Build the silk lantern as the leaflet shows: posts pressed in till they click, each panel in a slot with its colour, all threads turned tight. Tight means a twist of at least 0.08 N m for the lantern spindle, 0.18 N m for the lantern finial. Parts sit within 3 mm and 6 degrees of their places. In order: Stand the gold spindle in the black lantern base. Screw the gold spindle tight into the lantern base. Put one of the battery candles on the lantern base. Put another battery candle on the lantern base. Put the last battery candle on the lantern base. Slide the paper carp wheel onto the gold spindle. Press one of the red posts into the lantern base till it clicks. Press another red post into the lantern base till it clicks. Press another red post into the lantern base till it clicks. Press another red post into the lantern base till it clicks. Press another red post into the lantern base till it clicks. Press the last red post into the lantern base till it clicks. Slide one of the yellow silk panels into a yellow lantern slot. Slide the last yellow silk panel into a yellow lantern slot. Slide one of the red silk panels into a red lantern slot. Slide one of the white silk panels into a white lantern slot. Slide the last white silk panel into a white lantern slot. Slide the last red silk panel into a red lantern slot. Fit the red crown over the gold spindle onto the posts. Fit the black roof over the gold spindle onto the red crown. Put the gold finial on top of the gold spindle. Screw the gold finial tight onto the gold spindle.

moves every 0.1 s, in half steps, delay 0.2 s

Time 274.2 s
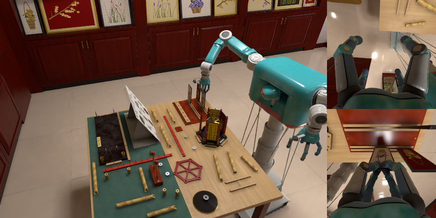C536 R577751649500600500546500589007t500490623i510500623m500510623r490500623e618660696 L662707448500600500409500541106t500560623i559500623m500440624r440500623e734653433

Rt500512493r519500488
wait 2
R500484500
R500468500
R499448496
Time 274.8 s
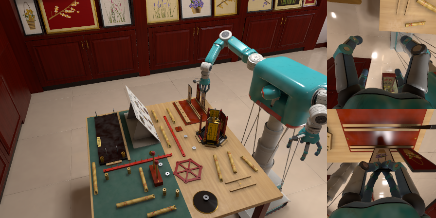C536 R577750649500600500546500589005t500491622i509500622m500509622r491500622e618660696 L662707448500600500409500541106t500560623i559500623m500440624r440500623e734653433

R496438489
R485452452
R472472414e433498456
R463488392
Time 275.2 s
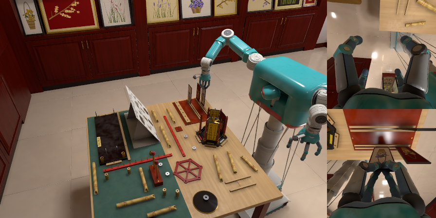C536 R575739644500600500546500589005t500491622i509500622m500509622r491500622e618658696 L663707448500600500409500541106t500560623i559500623m500440624r440500623e734653433

R460494389502502499500
R464498388
R465496387
R464498388
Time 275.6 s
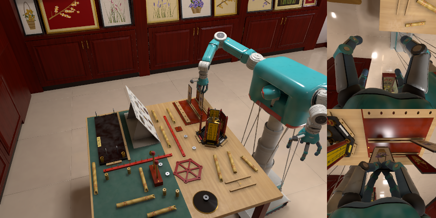C536 R567738620501600501547499588005t500491622i509500622m500509622r491500622e599659680 L662707448500600500409500541106t500560623i559500623m500440624r440500623e734653433

R464498388e441508402
R464498388
R464496388
R465496387
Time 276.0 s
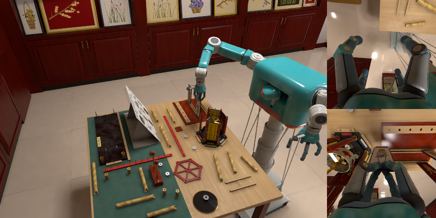C536 R559738596501600501547499588005t500491622i509500622m500509622r491500622e586662659 L662707448500600500409500541106t500560623i559500623m500440624r440500623e734653433

R467496387
R475498384499496503500
R488498384499492503500
R507498386498478501500
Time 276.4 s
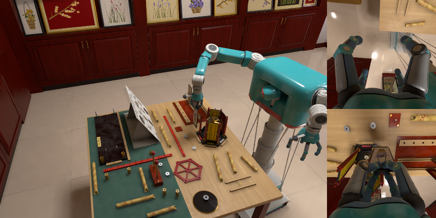C536 R553738574501600501547499589005t500491622i509500622m500509622r491500622e581665641 L662707448500600500409500541106t500560623i559500623m500440624r440500623e734653433

R529496388498458501500
R551496397501432502500
R569496408501410502500
R587496424498400501500
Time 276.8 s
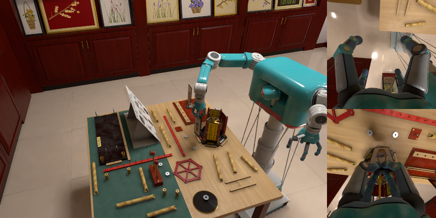C536 R557738546501600501516499599005t500491622i509500622m500509622r491500622e581670613 L662707448500600500409500541106t500560623i559500623m500440624r440500623e734653433

R599498443498398501500e512494460
R608498463498396501500
R612496483500396500500
R614496507500396500500
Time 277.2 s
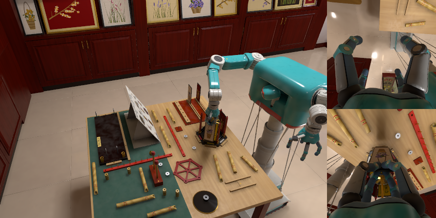C536 R578738533500600500443500582005t500491622i509500622m500509622r491500622e584669604 L662707448500600500409500541106t500560623i559500623m500440624r440500623e734653433

R608498528500400500500
R580504546499414498500
R549510554499432498500
R517514553502456499500
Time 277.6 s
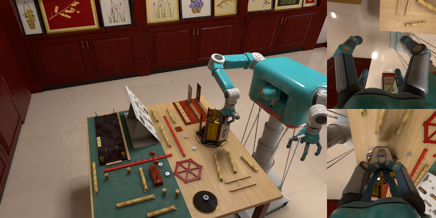C536 R600738538499600500403499523005t500491622i509500622m500509622r491500622e583668607 L662707448500600501409500541106t500560623i559500623m500440624r440500623e734653433

R498514545502474499500
R492512534500484500500
R493508523499490498500
R495502512
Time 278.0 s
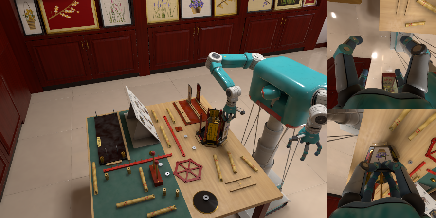C536 R601742547499600500400499498005t500491622i509500622m500509622r491500622e581669615 L662707448500600500409500541106t500560623i559500623m500440624r440500623e734653433

R499498504502500499500
hold
hold
hold
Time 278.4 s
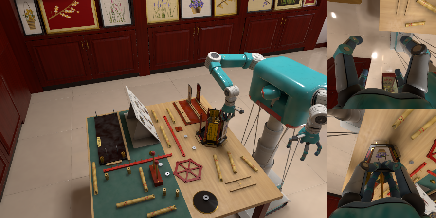C536 R600742549500600500400500496005t500491622i509500622m500509622r491500622e581669616 L662707448500600500409500541106t500560623i559500623m500440624r440500623e734653433

Ri483499489m499482489r518499488
Ri483499489m499482489r518499488
Ri483499489m499482489r518499488
Ri483499489m499482489r518499489
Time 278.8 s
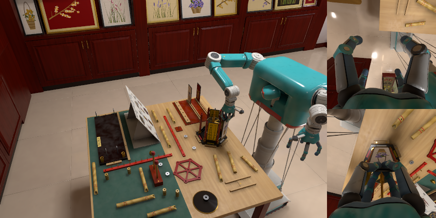C536 R600742549500600500400500496005t500491622i509500622m500509622r491500622e581669616 L662707448500600500409500541106t500560623i559500623m500440624r440500623e734653433

Ri483499489m499482489r518499489
R501498502i483499489m499482489r518499489
R496500506498498501500i483499489m499482489r518499488
R489502512i483499489m499482489r518499488
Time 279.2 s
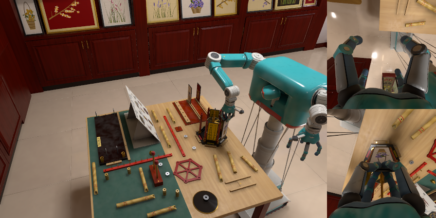C536 R600742549500600500400500496005t500491622i509500622m500509622r491500622e581669616 L662707448500600500409500541106t500560623i559500623m500440624r440500623e734653433

R486504515i483499489m499482489r518499488
R488504514i483499489m499482489r518499489
R492508509i483499489m499482489r518499489
R499512503i483499489m498482489r518499489
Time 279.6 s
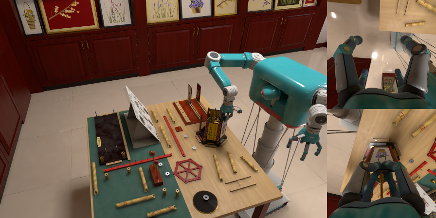C536 R597743552500600499400500496005t500491622i509500622m500509622r491500622e580670620 L662707448500600500409500541106t500560623i559500623m500440624r440500623e734653433

R500514500i483499489m498482489r518499488
R502516499i483499489m498482489r518499488
R503516501i483499489m498482489r518499488
R501514502i483499489m498482489r518499489
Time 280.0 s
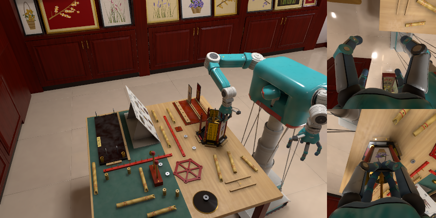C536 R597747552500600500400500495005t500491622i509500622m500509622r491500622e580672620 L662707448500600500409500541106t500560623i559500623m500440624r440500623e734653433

R501508502i483499489m498483489r518499489
Ri483499490m498483489r518499489
Ri483499490m498483489r518499489
Ri483499490m498483489r518499489
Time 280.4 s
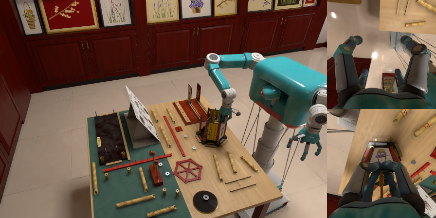C536 R597749552500600499400500496005t500491622i509500622m500509622r491500622e580673620 L662707448500600500409500541106t500560623i559500623m500440624r440500623e734653433

Rt500509495i487499492m499487492r514499492
R501500502t500503499i495500498m500495498r505500498
R500498500t500499500i501500500m500501500r499500500
Rt500498500i502500500m500502500r498500500
Rt500497500i503500500m500503500r497500500
Rt500496500i504500500m500504500r496500500
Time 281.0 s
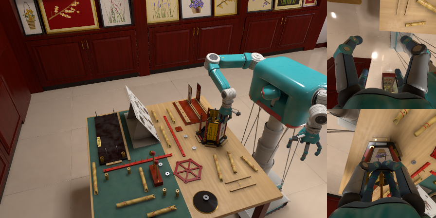C536 R597748552500600499400500496009t500489623i511500623m500511623r489500623e580673620 L662707448500600500409500541106t500560623i559500623m500440624r440500623e734653433

Rt500494500i506500500m500506500r494500500
hold
hold
R503476501e502480499
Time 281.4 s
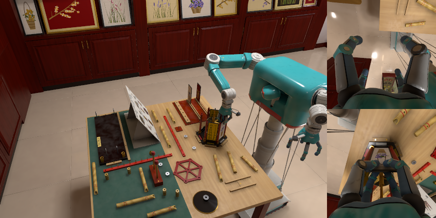C536 R597749552500600499400500496018t500484623i515500623m500515623r485500623e580673620 L662707448500600500409500541106t500560623i559500623m500440624r440500623e734653433

R501450502
R499418504501502502500
R495398510500506500500t500496500i504500500m500504500r496500500
R476402535500520500500
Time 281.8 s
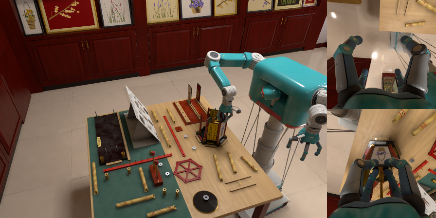C536 R597742552500600500400500496022t500482623i518500623m500518623r482500623e580669620 L662707448500600500409500541106t500560623i559500623m500440624r440500623e734653433

R457422562500536500500
R442452586500548500500
R433480598500556500500
R430496601500558500500e517494598
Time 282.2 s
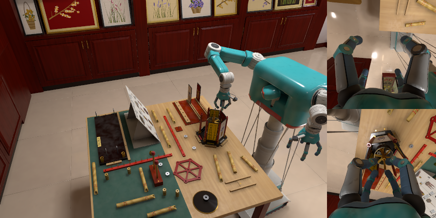C536 R588722564499600499402499520030t500478623i521500623m500521623r479500623e582658636 L662707448500600500409500541106t500560623i559500623m500440624r440500623e734653433

R430500601502558499500e523492589
R432500602502558499500
R435502605500558500500
R441504610500560500500
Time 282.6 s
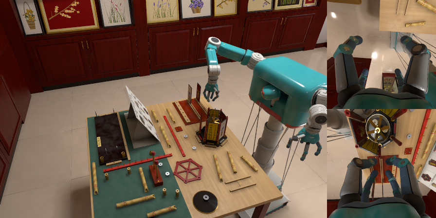C536 R574722583499600500417500556030t500478623i521500623m500521623r479500623e585657652 L662707448500600501409500541106t500560623i559500623m500440624r440500623e734653433

R448508612500560500500
R457514613500558500500
R464518615502558499500
R471522617503558501500e544500557
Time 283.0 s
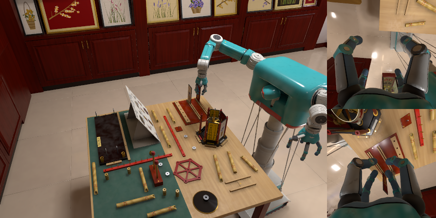C536 R561725610500600499454500589030t500478623i521500623m500521623r479500623e595658673 L662707448500600501409500541106t500560623i559500623m500440624r440500623e734653433

R477526617501558502500
R481526617500556500500
R484528619500556500500
R486528618501556502500
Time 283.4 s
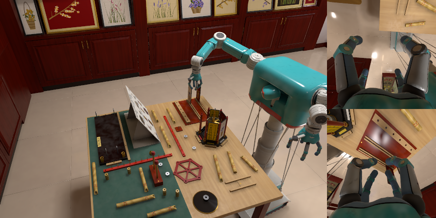C536 R555731635500600500496500600030t500478623i521500623m500521623r479500623e604659686 L662707448500600500409500541106t500560623i559500623m500440624r440500623e734653433

R485528616502554499500
R485532604500548500500
R488536586500540500500
R495532550503524501500
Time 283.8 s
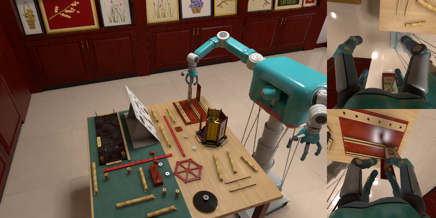C536 R551738660500600500536500593030t500478623i521500623m500521623r479500623e612661692 L662707448500600500409500541106t500560623i559500623m500440624r440500623e734653433

R499524517
R502512499500500500500
R502502499
hold
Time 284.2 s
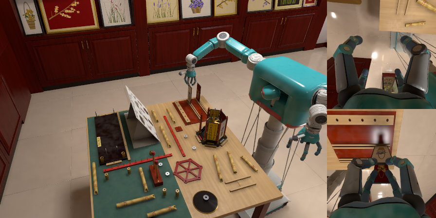C536 R550744666500600501546499589030t500478623i521500623m500521623r479500623e612662693 L662707448500600500409500541106t500560623i559500623m500440624r440500623e734653433

hold
hold
R502518499
R503536501
R503534501
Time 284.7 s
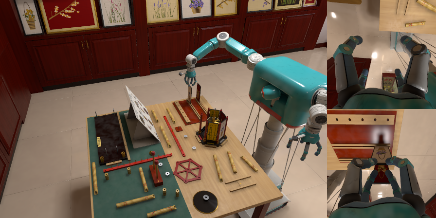C536 R550745666500600500545500589030t500478623i521500623m500521623r479500623e612662693 L662707448500600500409500541106t500560623i559500623m500440624r440500623e734653433

R501522502
hold
hold
R502498499
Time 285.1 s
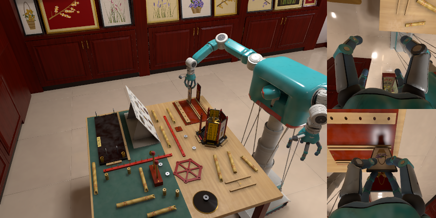C536 R550751667500600500545499589030t500478623i521500623m500521623r479500623e610664692 L662707448500600500409500541106t500560623i559500623m500440624r440500623e734653433

Rt500504500i496500500m500496500r504500500
hold
Ri496500500m500496500r504500500
Rt500504500i496500500m500496500r505500500
Ri496500500m500496500r505500500
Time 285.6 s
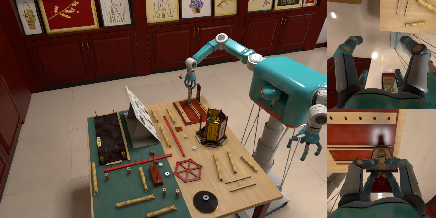C536 R550751666500600500545500589024t500482623i519500623m500519623r481500623e610664692 L662707448500600500409500541106t500560623i559500623m500440624r440500623e734653433

Rt500504500i496500500m500496500r505500500
Rt500504500i495500500m500495500r505500500
Rt500504501i495500500m500495500r505500500
Rt500504501i495500500m500495500r505500500
